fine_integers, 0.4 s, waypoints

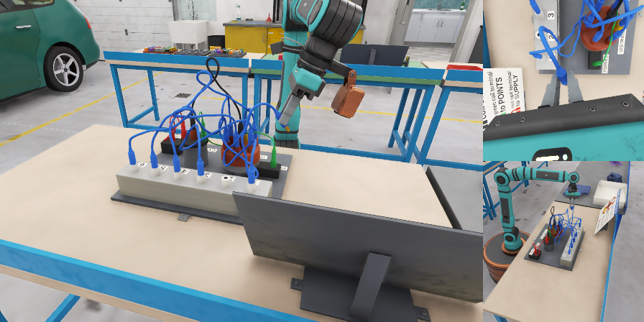R 662 98 230, 12 -37 -92, -96 -28 -1, 15. Base. Camera 1303 220 485, -81 -29 -50, -34 94 0
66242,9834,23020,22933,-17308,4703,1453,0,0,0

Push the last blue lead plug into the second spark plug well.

72139,2817,23324,24027,-11113,9946,0,-4,59,-1
